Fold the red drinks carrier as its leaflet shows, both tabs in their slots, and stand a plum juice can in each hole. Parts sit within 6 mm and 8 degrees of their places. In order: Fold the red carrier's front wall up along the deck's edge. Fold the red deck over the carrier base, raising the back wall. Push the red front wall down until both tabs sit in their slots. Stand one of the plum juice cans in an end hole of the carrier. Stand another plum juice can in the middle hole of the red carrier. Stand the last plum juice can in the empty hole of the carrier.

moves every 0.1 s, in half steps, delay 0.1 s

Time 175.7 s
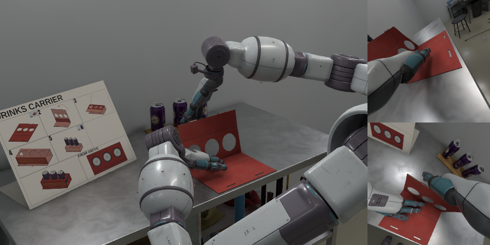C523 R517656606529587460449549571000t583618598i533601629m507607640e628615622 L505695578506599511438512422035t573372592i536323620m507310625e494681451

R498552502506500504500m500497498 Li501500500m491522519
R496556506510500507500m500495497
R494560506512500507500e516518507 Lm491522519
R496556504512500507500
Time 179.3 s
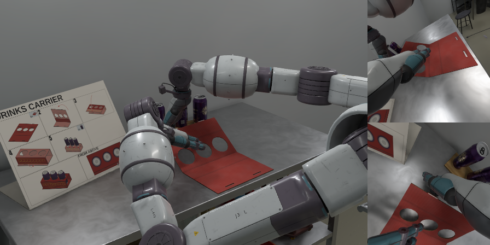C523 R493677622534583456450556566000t583618599i533601629m507606638e600619602 L487678582503600502443503418035t573372592i537323619m506311626e487670461

L481538527
L485540521
R500500498 L487538517
R502502496 L491538514
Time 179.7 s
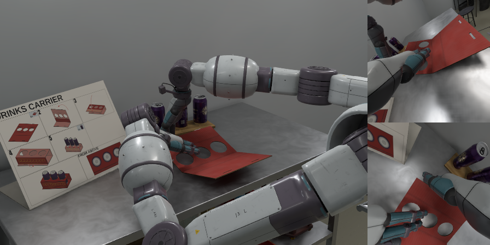C523 R493677622534583456450556566000t583618599i533601629m507606638e600619602 L483686588502600502444503417035t573372592i537323619m506311626e488672466

R504502492502500502500 L494540508
R507500490i500498500 L496544504
R507498490i500496500 L498548502
R504498492i500494499 L498552500m495505507
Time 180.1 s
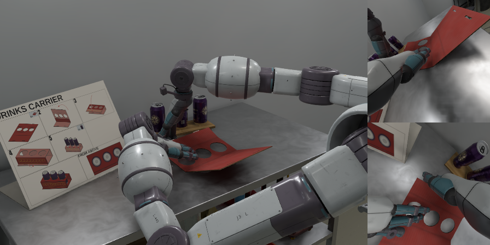C523 R495678621533584456450555567000t583618599i533605630m507606638e602619604 L482691589503600506443507418038t573372592i537323619m511304618e490675466

R502500492i500492499 L498546500i500499500m494506508
L500534500i501500500m493508511
Ri500491498 L502526502i501501502m492511513
Ri500491498m500499499 Li501503504m491512514
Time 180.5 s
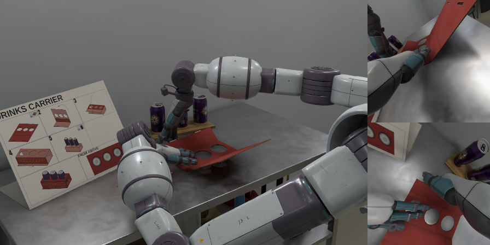C523 R495678620534583456450555567000t583618599i533604631m507606638e604620605 L482696589505599509443510419041t573372592i537320615m510302615e491678464

R498496496502498502500 Lm491513515
R496496498i499492498 Li501504506m491513516
Ri499492497 Li502505506m492514516
Li502504505m492514517
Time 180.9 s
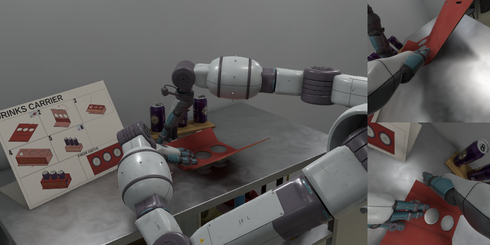C523 R495678620534584457450555567000t583618599i533601631m507605637e604620605 L482696589505599510442511419039t573372592i536321617m508304617e492678464

Ri500493497 Li503505505m492515517
Lm492515517
Li503504504m493518519
Li503504504m493519519
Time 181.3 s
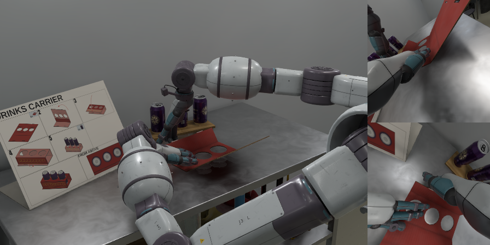C523 R495678620534584457449555567000t583618599i533599630m507605637e604620605 L482696590506599510443511419037t573372592i536322619m506306620e492678465

Ri500495498 Li504504504m493520520
Lm493520520
R500494498502498502500 Li504503504m493521520
R508488494506492506500 Li504504504m493521521
R515484489511488511500i500496498 Li504503504m493522521
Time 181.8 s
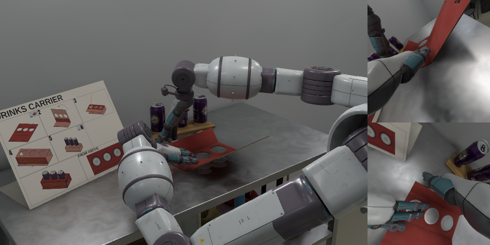C523 R496677620534584457449554567000t583618599i533599630m507605637e605620607 L482695590505599510443511419036t573372592i537323620m506308622e492678464

R521488483515492515500e563490551 Li504503503m493523522
R523494475519498517500 Li504502503
R526500471521500519500 Li504502502
R524506469521500519500i500495499 Lm493523521
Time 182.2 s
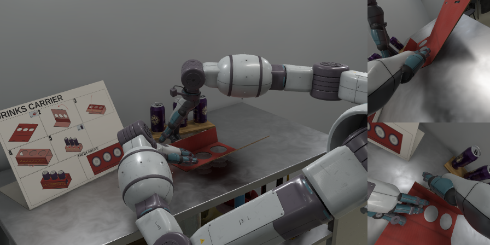C523 R499676617528590467442543569000t583618599i533601629m507605637e614618614 L482695590506599511443512419035t573372592i537324621m506308623e492678464

R524512471521498519500 Li504501501m493524522
R519516473519498517500
R515514481511498513500m500499501 Lm493524522
R500506496500500502500 Li503501501m494525522
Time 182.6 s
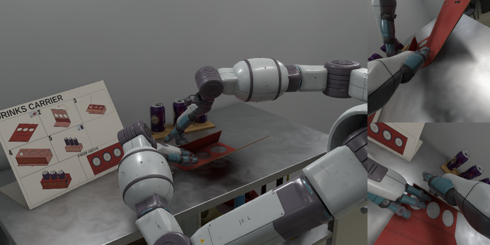C523 R503677613516597482437524574000t583618599i533600629m507606637e626619621 L482695590505599511443512419036t573372592i539323620m506309624e492678464

R479494517485500487500 Li502501501
R460488532475500477500i500496500 L496518498i501501500
R446490533471500474500i500498500m500499500 L502502500m496525522
R447498517473500477500i500499501 L508484500i499501500m496525522
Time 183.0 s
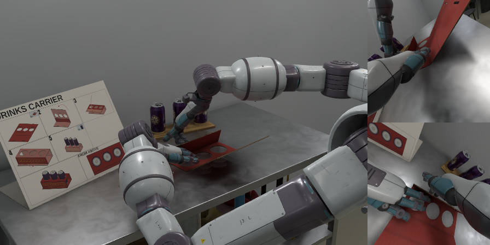C523 R501676615521595476439532572000t583618599i533597629m507605638e621619618 L483695590505599511442511419035t573372592i541323620m504310625e492678464

R456498496477500481500i500501501m500500499 L512472495484492505500i498499499m497524520
R469494480483498485500e433486442 L517468487486488505500i497499499m499520516
R483490475490498491500i500502500m500501500 L519462479m500518513
R493492480496500496500 L521456473492494504500m501511508
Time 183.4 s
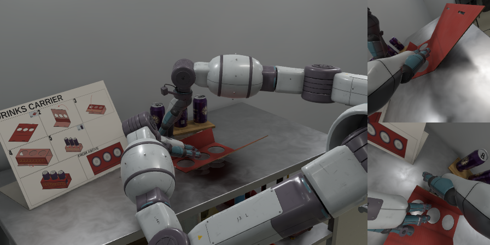C523 R492675615534585460444552565000t583618599i533598630m507604637e603618605 L485689589504600506445507417027t573372592i539323619m501326640e490676465

Ri500502500 L526452463m501502502
R500500498 L527456449m504483488
L522468427498508500500m504480484
L517480407498516500500m504482485
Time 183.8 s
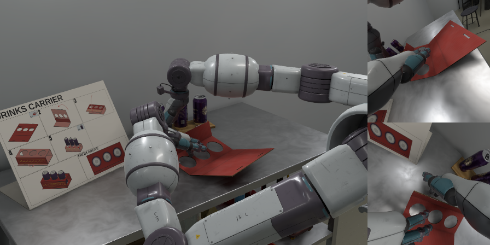C523 R492674612535584459445554564000t583618599i533600630m507605638e601617603 L490680582501600503448504415024t573372592i538323619m503332645e488672460

L511494394498520498500m502491491
L507506398498520498500m501493492
L507524412498520498500m500496495
L508540430498516498500
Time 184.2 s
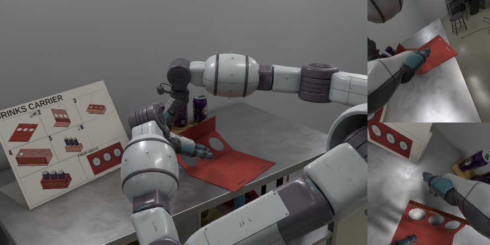C523 R491674612535584459445554564000t583618599i533600630m507605638e601617603 L493678563501600503438503422033t573372592i537323619m506313629e487667442

L507554450498510498500
L504552466498506498500
L503532484
hold
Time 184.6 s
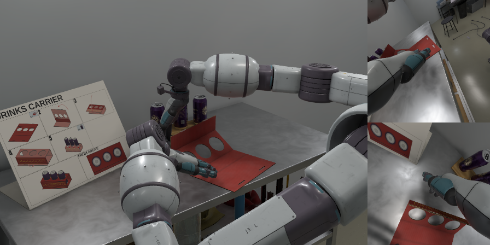C523 R492674612535584459445554564000t583618599i533600630m507605638e601617603 L494687552502600503432504427035t573372592i537323619m506310626e490667430

hold
hold
R498498506 L521502489500492500500e509502478
R497496510 L539504480500482500500
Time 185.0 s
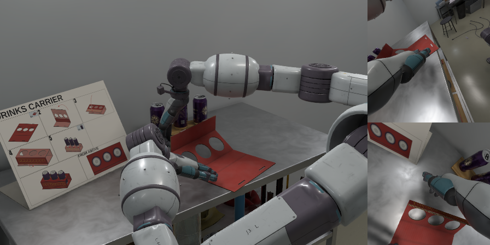C523 R492674612535584459445554564000t583618599i533600630m507605638e601617603 L494688551503600502431504427035t573372592i537323619m506310626e490667429

R497494512500502500500 L551506473500478500500
R499494512 L547508476500480500500
R499496514500502500500 L531522486500488500500
R497498514 L512538495500494500500
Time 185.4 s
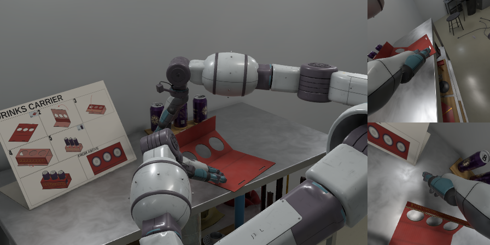C523 R491673614535584458446554564000t583618599i533600630m507605638e600616602 L503689547502600502441503419035t573372592i537323619m506310626e493666420

R497500510 L500546500
L498544500
L492536506498504500500i500501502
L483526515492508504500i500501502m499505507
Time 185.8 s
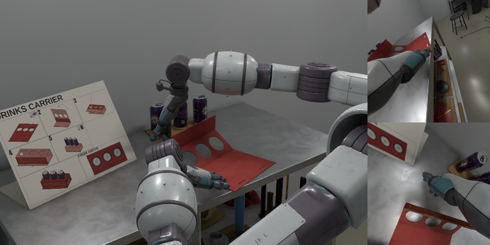C523 R491672616535584458446554564000t583618599i533600630m507605638e599616601 L504695546503600506444507418039t573372592i538321616m507305618e497669416

L475520523490510505500
L471516523488510507500i498504505m498508510
L471516521488510507500i498505507m497510513
L471514521488508507500i497506507m497511514
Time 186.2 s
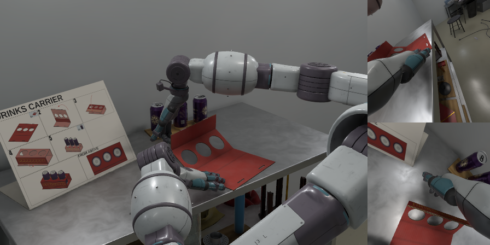C523 R491672616535584458446554564000t583618599i533600630m507605638e600616601 L500696550505600508438510422041t573372592i540318614m508303616e496671421

L471516521488508507500i497506508m495514516
L469516520488506507500i496508510
L469518520486506507500m494514516
L469518520486504507500i496508509m494513514
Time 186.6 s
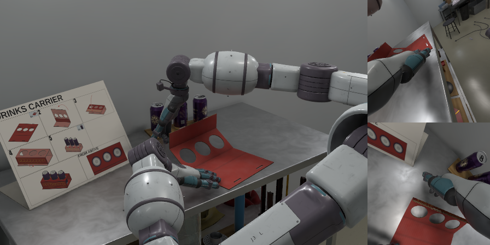C523 R491672616535584458446554564000t583618599i533600630m507605638e599616601 L496696554506599508432510427039t573372592i539320616m509305618e494673428

L479518513486502509500i496508509m494513515
L488518505i497508509m495514515
L494520502i497507507m495514515
Lm495515516
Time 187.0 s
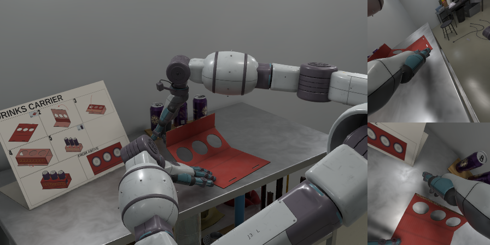C523 R491672616535584458446554564000t583618599i533600630m507605638e599616601 L492695556507599508429510430038t573372592i538321618m507306620e493673433

Li497507508m495515516
L494522500i497508508m495516517
hold
R496506504 Li497508508m494517518
R494506504 Lm494518519
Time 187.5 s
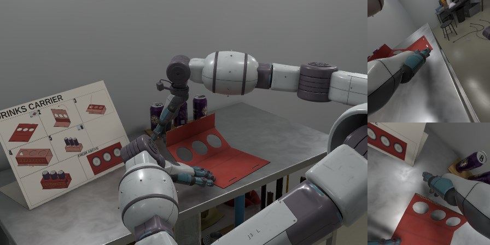C523 R491672616535584458446554564000t583618599i533600630m507605638e599616601 L492695556507599509429511430037t573372592i537323619m507307621e493674433

R494506504 Li498508509m494519519
Lm494520520
Lm494521521
Li499507507
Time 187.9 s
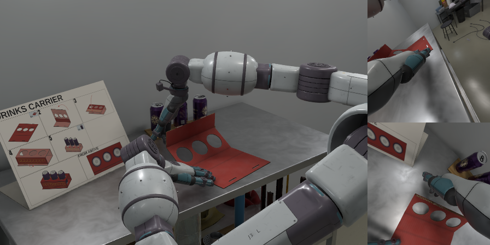C523 R491672616535584458446554564000t583618599i533600630m507605638e599616601 L493695556507599509429511431036t573372592i537323620m507308623e493674433

R496504500 Lm494521520
R495496488498490498500 L496528496i499506506m494520519
R493490476496482496500 L498530494i499505506
R499496472496484496500
R509508476 L496528496483496511500i501505505
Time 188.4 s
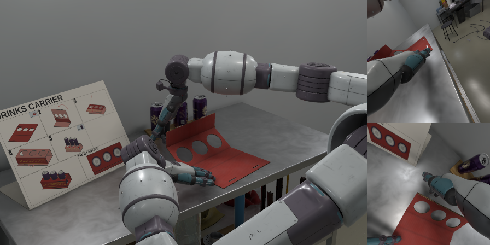C523 R491671614538583459443556560000t583618599i533600630m507605638e598615600 L493695556507599510429512430035t573372592i536324621m505309624e493674432

R515516487498500498500 Li502505505m497521520
R517514487
R517504483496500496500e517490517 Li503505505m497522520
R519494477494500494500e513476515 Li503504505
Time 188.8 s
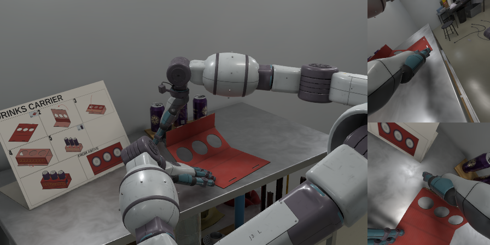C523 R494672610540582460442557558000t583618599i533600630m507605638e601617603 L493695556508599510430512430035t573372592i535324620m505308624e494674432

R519492479492500494500e513478513 Lm497523521
R521502479 L494526498i503504504m497524522
R521508479496500498500 Li504504504m498525522
R521508477
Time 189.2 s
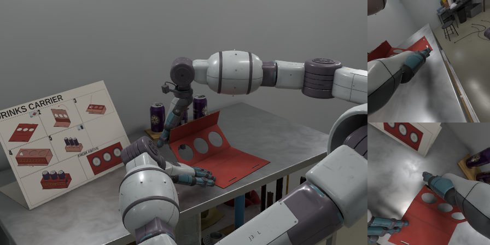C523 R498671605543580457444561556000t583618599i533601630m507605638e604614606 L493695556508599510430512430036t573372592i536323621m505309624e494674432

R521488477502500502500 Lm497526522
R521466477510500509500t501500500 Li503503503m497526522
R530452469517500517500 Li503503503m497526523
R540452458523500523500e574462550
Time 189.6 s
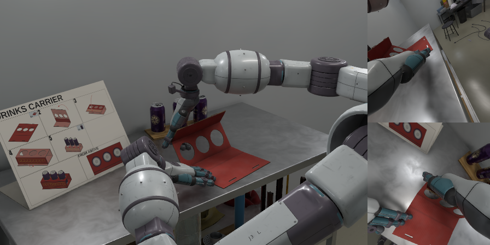C523 R504667600540583460442556559000t584618599i533601630m507605638e614612614 L493695556508599510430513430035t573372592i537324620m506309624e494674432

R551458449527500527500e580464550 Lm497527523
R557466443529500528500e576482544 Lm497527524
R561484437527500527500e570494538 Li503502502
R564494433527500527500 Lm497528524
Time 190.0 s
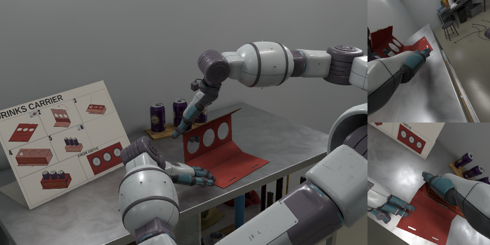C523 R512661591525593475434536566000t584618599i533602630m507606638e626608621 L493695556508599510430513430035t573372592i538324620m506309624e494674432

R566512431527500527500i500498499m500499499
R566528431527500527500 Lm496528525
R561546435527500527500m499498499e529510514
R555556443529498526500i500497499 Li501501502m496529525
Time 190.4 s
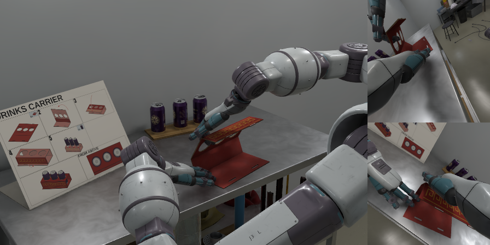C523 R525662578506600494430509571000t584618599i533602630m507606637e637608627 L493695556508599510430513430035t573372592i539324620m506309624e494674432

R545560452527498523500
R534560462521500519500m500499500 Li500501501
R523550473515500515500i500498499
R511534487e492514498 Li500502501m497530525
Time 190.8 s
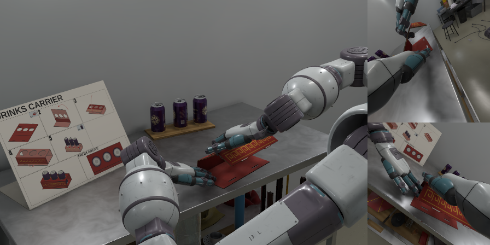C523 R534673569488599511431484570000t584618599i533600630m507605637e639612628 L493695556508599511430513430035t573372592i539323621m506309625e494674431

R483490513494500492500e502484502 Li500501501
R460448538481500479500i500499500m500500501e504460500 Lm498530525
R443428555473500473500e504454500 Li499501501
R439436559471500470500 Li499500500
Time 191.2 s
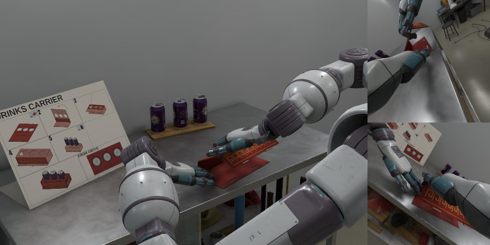C523 R533672570491599509430487571000t584618599i533599629m507604637e639611627 L493695556507599511430513430035t573372592i539324620m505310625e494674431

R435452563471500472500i500500501
R432464567471500472500 Lm499530525
R432476569471500474500i500501500e461496482 Li499500500m499531525
R434482571473500475500i500501500e449494475
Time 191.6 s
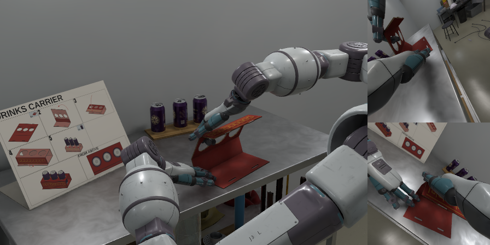C523 R522661581511599489431515570000t584618599i533599630m507605638e635606626 L493695556507599511430513430035t573372592i538323620m505310625e494674431

R442484569473500475500e445484471
R450480568473500475500e448482469
R460472568473500475500t500499500m500501499e442482465 Lm499531525
R466468568475502475500
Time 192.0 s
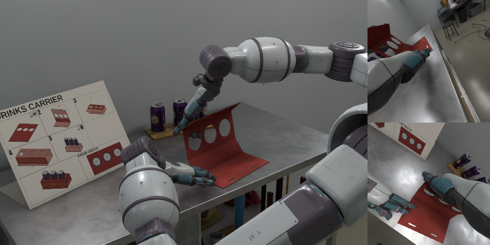C523 R511657593530590470436543564000t584618599i533601630m508604639e624604620 L493695556507599511430513430035t573372592i537323620m504310625e494674431

R468462568477502477500m498501498e428478450 Li501500500m503531526
R468460568481502479500i501499498e425464440 Lm509532526
R473462561487502483500m497499497e431466438 Lm513532527
R477468551493502488500t499500500i501498497m497497497e433476438 Lm516534529
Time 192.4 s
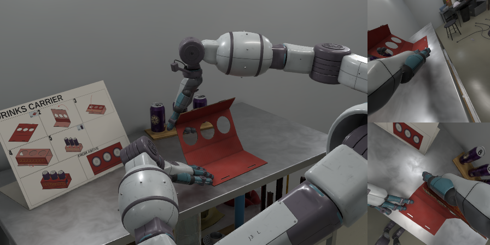C523 R506652604547574452446567551000t584617598i532602631m509608639e609602609 L492694557507599511432513428036t573372592i538323619m493308622e494674431

R480472543495502490500t499501500m497495497 Lm516535530
R482474539496502492500i500496496m499495498 Lm516535530
R487486525498502494500i500498499m500498500 Lm511532524
Ri500500501m501500501 Lm510531523
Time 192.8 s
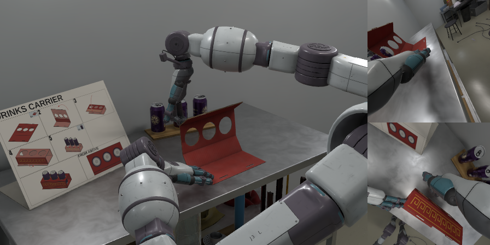C523 R503646612553564445454577545000t583618598i534600628m505604636e592600592 L492694556508599512432514428033t573372592i538323620m504313628e494674430

Rm501501502
Rm501501501 Lm509530523
Lm509530523
Lm509529522
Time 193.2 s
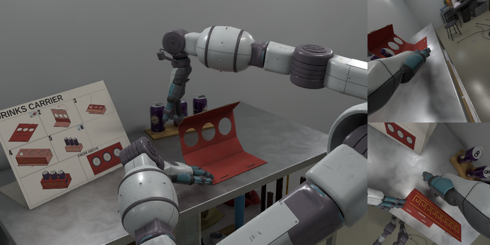C523 R503646613554564445455577546000t583618598i534600629m506605637e591600591 L492694556508599512433514428033t573372592i538323620m506314629e494674430

Lm509528522
R498502506500502500500 L509530490
R498502508502504502500 L513526485m508527522
R500502508504506504500 L519524477m509526521
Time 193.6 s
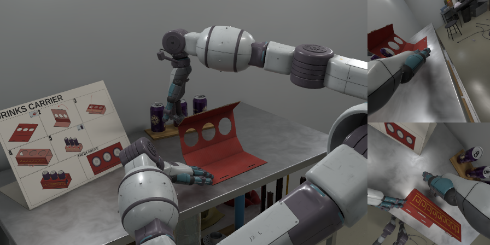C523 R503646613553565445455576546000t583618598i534600629m507605637e592600592 L492695556508599512433514427034t573372592i538323620m505312628e494673429

R500500508504508504500 L521522475
R499500510504508504500 L523510483m511525521
R497500510504508504500 L522494501m511525520
R499502510504508504500 L519474513
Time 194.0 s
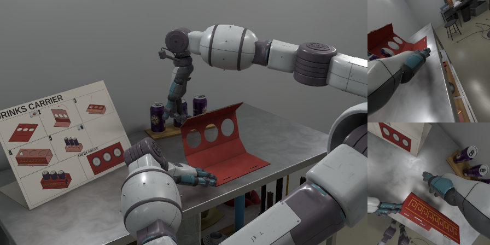C523 R503646614549567445455574550000t583618598i534600629m507605637e595599596 L495694553507599510433513427033t573372592i538323620m505314630e494672426

R499502510504508504500 L513460517m509523517
R501500510504508502500 L487458517487510509500m506517512
R500498508504508502500 L455464522490512507500m504508505
R498500504504506502500 L447490521494510504500m500499499
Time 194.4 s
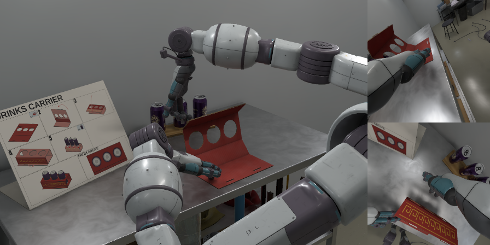C523 R502646616545570444456571555000t583618598i534600629m507605637e599599599 L496686556504600505431507428022t573372592i538323620m516336648e491669433

L463520514496506502500m492482487
L484530505498504502500m490479484
R502500498
Lm496488489
